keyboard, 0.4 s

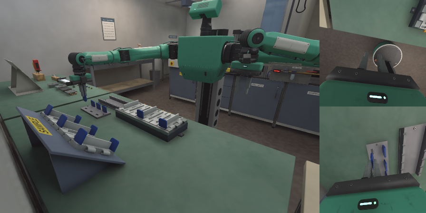R -467 300 940, 0 100 0, 67 0 75, 5. L 355 199 670, 0 100 0, -76 0 65, 26. Base. Camera 409, 0 38 93, 100 0 0

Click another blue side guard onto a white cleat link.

R> d80 r40 s34 x5
